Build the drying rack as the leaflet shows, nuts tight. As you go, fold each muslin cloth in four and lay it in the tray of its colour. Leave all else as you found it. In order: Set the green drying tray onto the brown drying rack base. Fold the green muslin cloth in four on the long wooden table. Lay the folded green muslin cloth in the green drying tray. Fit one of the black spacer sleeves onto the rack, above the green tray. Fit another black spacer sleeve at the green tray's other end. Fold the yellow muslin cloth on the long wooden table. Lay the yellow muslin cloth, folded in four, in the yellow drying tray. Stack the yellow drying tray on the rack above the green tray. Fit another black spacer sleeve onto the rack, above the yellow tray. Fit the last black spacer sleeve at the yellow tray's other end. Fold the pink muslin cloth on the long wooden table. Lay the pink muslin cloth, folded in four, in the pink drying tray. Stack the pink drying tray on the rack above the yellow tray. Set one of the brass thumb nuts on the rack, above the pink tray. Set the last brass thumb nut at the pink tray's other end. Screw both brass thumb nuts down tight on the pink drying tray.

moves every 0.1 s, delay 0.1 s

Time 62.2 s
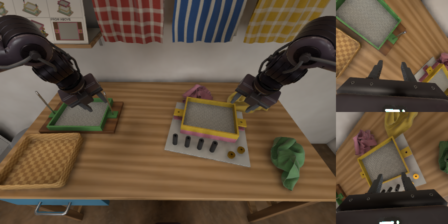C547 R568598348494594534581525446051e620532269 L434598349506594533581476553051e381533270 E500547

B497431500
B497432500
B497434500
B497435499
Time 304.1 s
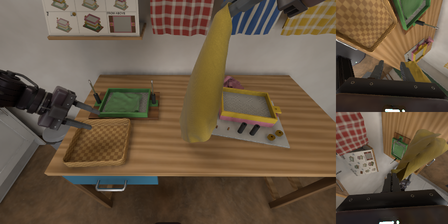C547 R526518329443565550514568428002e617517262 L440593327564574520549440563045e370548242 E500547

hold
hold
hold
hold
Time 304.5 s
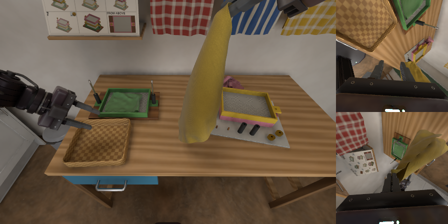C547 R526518329443565550514568428002e617517262 L440593327564574520549440563045e370548242 E500547

hold
hold
hold
hold
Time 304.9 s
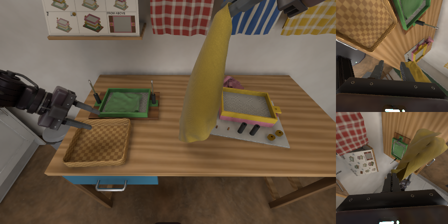C547 R526518329443565550514568428002e617517262 L440593327564574520549440563045e370548242 E500547

hold
hold
hold
hold
